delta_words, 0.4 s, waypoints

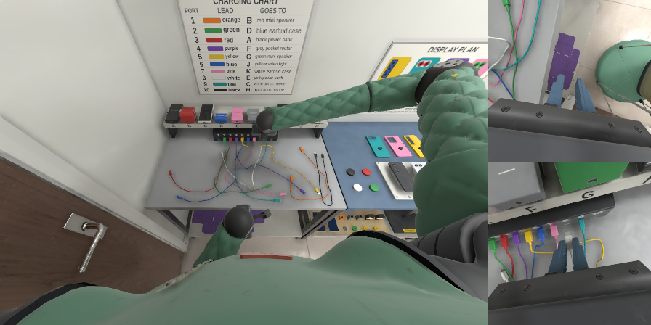R 93 654 632, 1 89 46, 100 0 -1, 12. L 11 705 210, 13 94 30, 6 30 -95, 21. Base. Head -9 54. Camera 1549, 0 82 58, 100 0 0

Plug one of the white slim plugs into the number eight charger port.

R left 1 down 58 away 19 tipaway 0 close 12 L right 0 B500500500
